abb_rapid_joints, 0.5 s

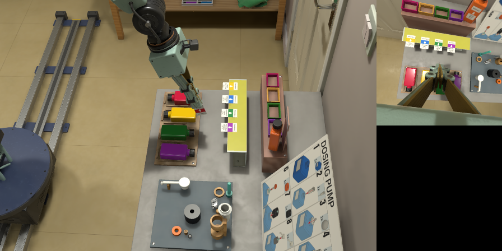R joints 5 50 96 -12 16 7, 962 -100 141, 32 -9 -95, -4 -100 8, 0. Torso joints 166. Camera 1080 -990 1204, -10 60 -80, 99 8 -6
MoveAbsJ [4.9,49.7,95.7,-12.0,16.1,7.3], vmax, fine, tool0;
g_MoveTo 0.0;
Set_torso [166.4];

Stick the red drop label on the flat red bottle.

MoveAbsJ [1.5,53.4,84.9,-6.0,39.1,47.8], vmax, fine, tool0;
